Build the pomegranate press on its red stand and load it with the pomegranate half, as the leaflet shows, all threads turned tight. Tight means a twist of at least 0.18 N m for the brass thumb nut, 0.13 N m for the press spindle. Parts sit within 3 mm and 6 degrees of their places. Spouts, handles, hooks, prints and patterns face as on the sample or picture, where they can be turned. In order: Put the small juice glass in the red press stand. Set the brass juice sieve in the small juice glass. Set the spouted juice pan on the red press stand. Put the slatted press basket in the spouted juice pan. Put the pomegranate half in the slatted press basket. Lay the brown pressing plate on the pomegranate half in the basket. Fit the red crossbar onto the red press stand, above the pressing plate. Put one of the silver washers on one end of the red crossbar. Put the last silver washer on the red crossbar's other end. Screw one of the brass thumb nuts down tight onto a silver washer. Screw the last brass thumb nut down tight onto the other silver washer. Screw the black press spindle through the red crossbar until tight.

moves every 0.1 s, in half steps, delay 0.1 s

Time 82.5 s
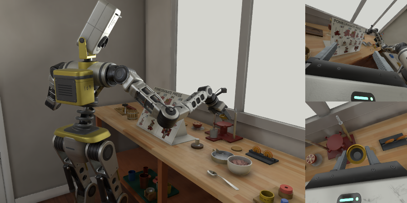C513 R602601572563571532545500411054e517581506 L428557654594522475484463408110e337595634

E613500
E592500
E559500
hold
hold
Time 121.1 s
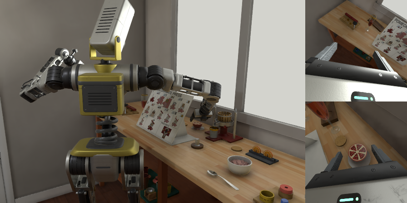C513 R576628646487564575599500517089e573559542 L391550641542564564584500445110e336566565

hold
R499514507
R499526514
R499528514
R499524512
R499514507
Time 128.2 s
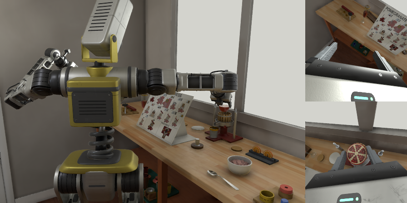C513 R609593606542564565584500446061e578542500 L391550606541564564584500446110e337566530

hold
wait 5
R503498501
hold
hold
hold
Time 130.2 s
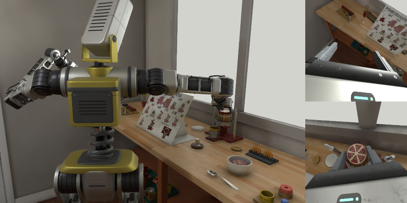C513 R612602611541565564584500446061e576548507 L391550606541564564584500446110e337566530

hold
hold
R500498500500500500513
hold
R500500500
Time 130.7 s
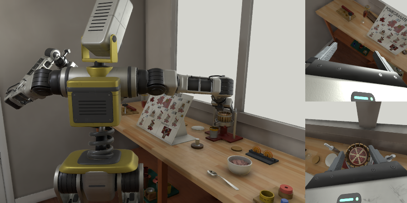C513 R612602611541565564584500446074e576548507 L391550606541564564584500446110e337566530

hold
R499498498
R495480494
R487466484500502500500
R471476466497504499500
R452500446496506500500
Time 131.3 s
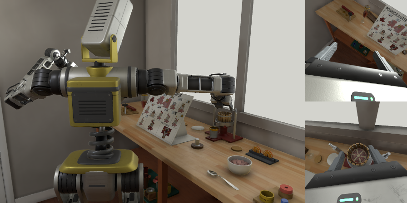C513 R610597608542565564583500445074e577546505 L391550606541564564584500446110e337566530

R436524434495510503500
R429538429493512504472
R427546430492514506500
R425548433493516508500
R424552436493518508500
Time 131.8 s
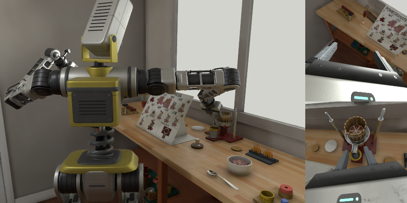C513 R591606590546570555577499436046e578538495 L391550606541564564584500446110e337566530

R423556439493518508500
R421558440494522510500
R425558442495526512500
R429554447496526509500
R435548453494522505500
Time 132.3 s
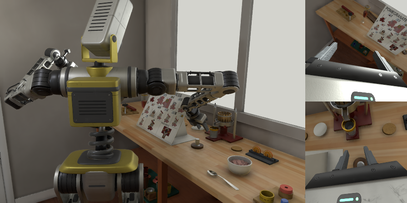C513 R570621573550576541562502422046e578542498 L391550606541564564584500446110e337566530

R450536465495516503500
R467524476496510502500
R485512488
R495504498498502501500
hold
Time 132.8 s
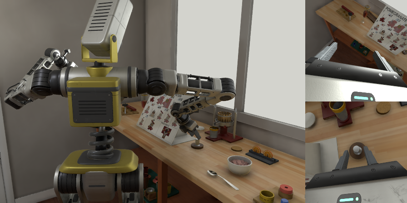C513 R560628566552578533553501415046e577550503 L391550606541564564584500446110e337566530

R501498502
hold
hold
hold
R509514504500498500500
R515528508
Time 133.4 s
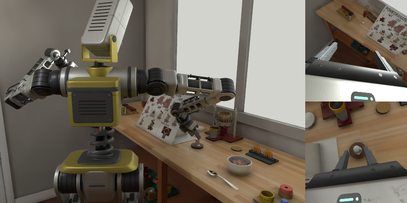C513 R560628566552579533553500415046e577550503 L391550606541564564584500446110e337566530

R515532508
R513528507
R506516503
R503504501
hold
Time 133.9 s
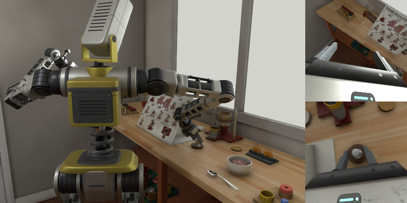C513 R564634568552579533554500416046e576552504 L391550606541564564584500446110e337566530

R500500500499500498469
R500500500
hold
hold
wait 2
R500478500500500500490
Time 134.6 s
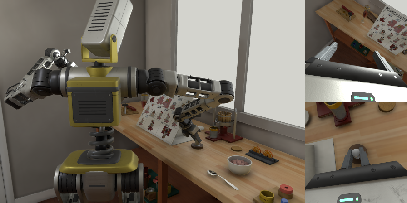C513 R564634568552579533554500416022e576553505 L391550606541564564584500446110e337566530

R504454503
R514432509500496500500
R521418514500492500500
R531408520500492500500
R537404523500490500500
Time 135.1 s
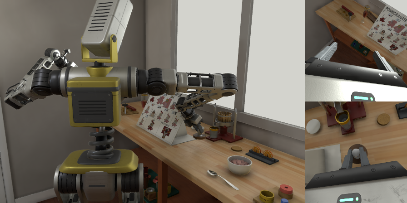C513 R567618570551579535557499418022e578544500 L391550606541564564584500446110e337566530

R539402527500488500500
R539400527500488500500e499468464
R542402528500490500500e500482466
R546412532500490500500
R560442545502488499500
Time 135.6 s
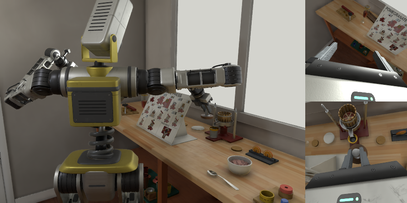C513 R579591578547579539565500424022e578534490 L391550606541564564584500446110e337566530

R573476561502488499500
R578502572500488500500
R577516575500488500500
R568522570502490499500
R559524562502490499500
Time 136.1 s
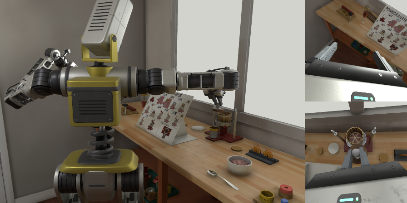C513 R599588595541580544573500432022e578539497 L391550606541564564584500446110e337566530

R545520547501492497500
R527514531501496497500
R513508516
hold
hold
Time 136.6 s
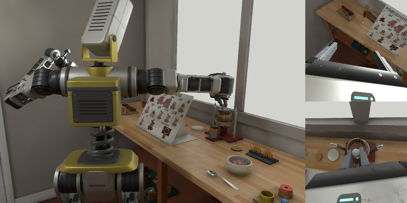C513 R607592605540579547576500435022e576545507 L391550606541564564584500446110e337566530

hold
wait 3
R508502511
R518506522
R520508526
R517508523
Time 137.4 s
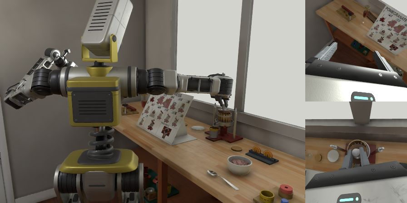C513 R609593607540579547576500435022e575547510 L391550606541564564584500446110e337566530

R509514513
R502524504
R499530498
R499530498
R499528498500498500500
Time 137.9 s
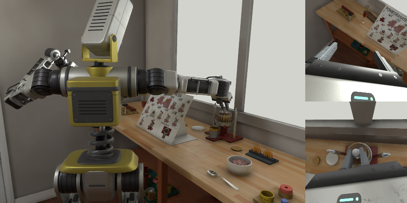C513 R612599610540579547576500435022e574550514 L391550606541564564584500446110e337566530

R500524500
R500514500
hold
R499500498
hold
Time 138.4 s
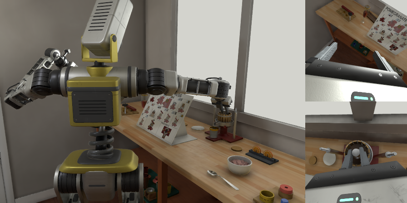C513 R612604610540579547577500436022e574551514 L391550606541564564584500446110e337566530

R500500500
hold
R500500500500500500514
hold
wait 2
R496492497
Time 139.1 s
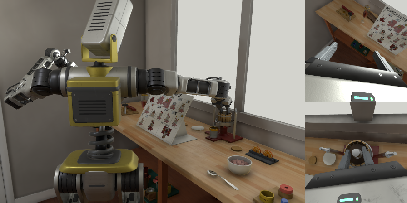C513 R612604610540579547577500436036e574551514 L391550606541564564584500446110e337566530

R494478492
R493460486502500499500
R497448481504498498500
R508438476506494495518
R524428472513490491500
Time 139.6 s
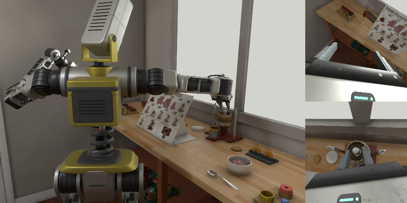C513 R611594607540577549577500437038e576548510 L391550606541564564584500446110e337566530

R532426470517488489500
R530432471516488487500
R525448478512490489500
R517466484508492494500
R509480491505496497500
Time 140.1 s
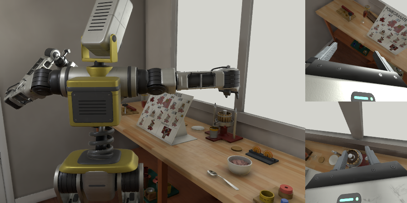C513 R618577599542566563583500445054e578537495 L391550606541564564584500446110e337566530

R504492495
hold
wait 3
R501502502
hold
hold
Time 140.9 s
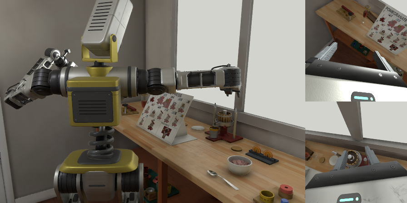C513 R619576599542564564584500445054e578535493 L391550606541564564584500446110e337566530

hold
B503500503
B512500513
B524501527
R496502506 B536501541
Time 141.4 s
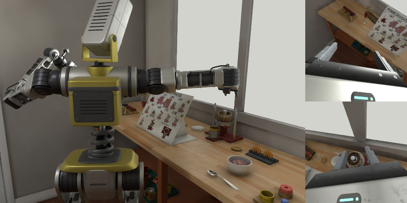C513 R616575606540564566585500448054e578535498 L388550607540564566585501448110e336566530

R494502507 L495504504 B546502552
B554503561
R497500503 B560504567
L498502501 B562504571
B562504571
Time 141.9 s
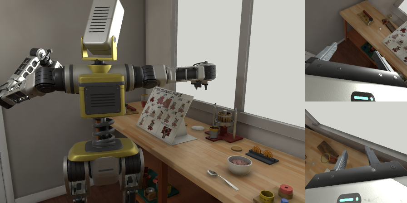C513 R578576669524564573595500468054e567536550 L356550619524564573595501468110e324566532

R500498500500498500500 B560504568
B555503563
B547503555
R502498496 B537502544
B527501531
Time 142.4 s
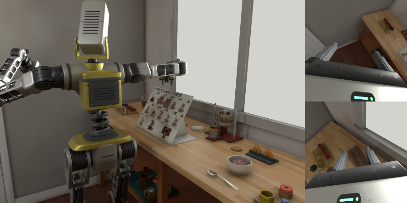C513 R523576724506565576600500492054e540536608 L319551623506564576600500492110e309566530

R506498496 B515500517
R508500496500502500500 L504498500 B506500505
B508500499
B519500499
B531500500
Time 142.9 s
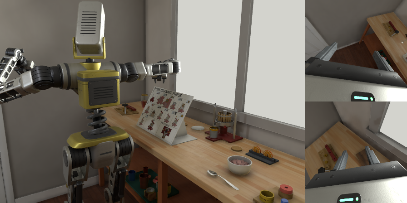C513 R512575733503564576600500496054e531536622 L313550623503564577600501496110e305566530

B542500501
B550500501
B557500501
B561500500
B564500500
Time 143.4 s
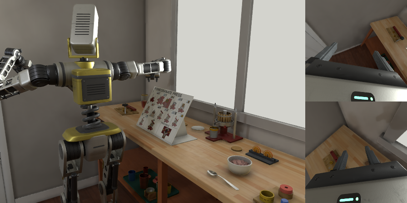C513 R497575756503565576600500496054e518536642 L298550646503564577600501496110e292566550

B565500501
B565500501
B562500501
B557500500
B550500500
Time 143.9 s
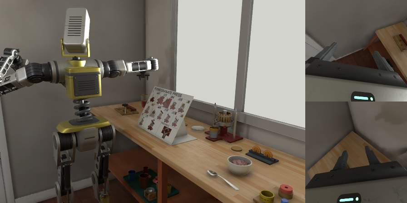C513 R477576786503565576600500496054e498536672 L278551675502564576600500496110e272566580

B542500501
B533500501
B523500500
L502498498 B512500500
hold
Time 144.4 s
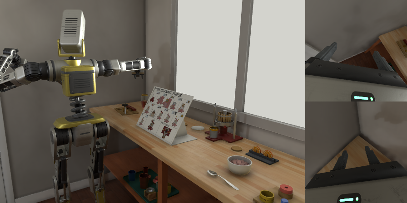C513 R466576802503565576600500496054e486536691 L267551691503565576600500496110e261566598

hold
hold
hold
hold
R494516492494496498500
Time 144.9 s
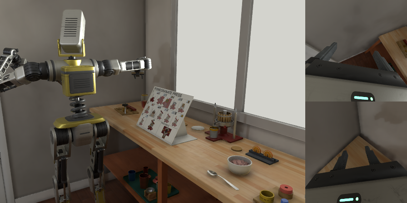C513 R466576802503565576600500496054e486536691 L268550691502564576600500497110e260566598

R487536481486492497500
R480556473476486495500
R474572464468482492500
R472580460466482492500
R472580460466480492500
